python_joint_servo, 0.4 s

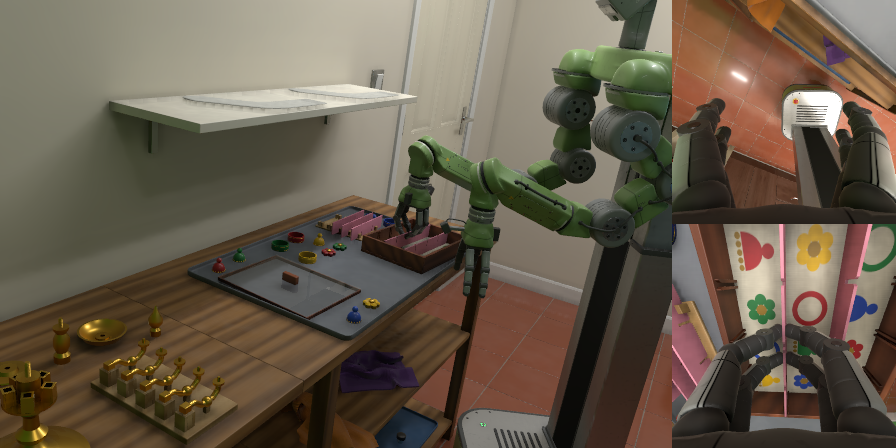R joints -8 -18 65 64 121 143 -13, 480 -154 54, 4 -5 -100, -81 59 -6, 0, tips 18 -6 146, 18 7 146, -18 7 145, -18 -6 146. L joints 4 -56 91 77 121 146 -153, 363 218 86, 0 0 -100, 0 -100 0, 126, tips 18 74 147, 18 -74 147, -18 -74 147, -18 74 147. Torso joints 704. Base. Camera 688 1586 657, 1 -95 -33, -99 -4 11
right.servo_j([-0.142, -0.309, 1.142, 1.124, 2.106, 2.493, -0.229])
right.gripper.move(0.000)
right.move_thumb(0.018, -0.006, 0.146)
right.move_index(0.018, 0.007, 0.146)
right.move_middle(-0.018, 0.007, 0.145)
right.move_ring(-0.018, -0.006, 0.146)
left.servo_j([0.071, -0.974, 1.580, 1.344, 2.120, 2.546, -2.662])
left.gripper.move(0.126)
left.move_thumb(0.018, 0.074, 0.147)
left.move_index(0.018, -0.074, 0.147)
left.move_middle(-0.018, -0.074, 0.147)
left.move_ring(-0.018, 0.074, 0.147)
torso.move(0.704)
base.move(0.000, 0.000, 0.000)

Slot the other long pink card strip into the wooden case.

right.servo_j([-0.143, -0.304, 1.131, 1.124, 2.110, 2.484, -0.221])
right.move_thumb(0.018, -0.007, 0.146)
right.move_index(0.018, 0.008, 0.146)
right.move_middle(-0.018, 0.008, 0.146)
right.move_ring(-0.018, -0.008, 0.146)
left.servo_j([0.070, -0.974, 1.581, 1.343, 2.119, 2.547, -2.663])
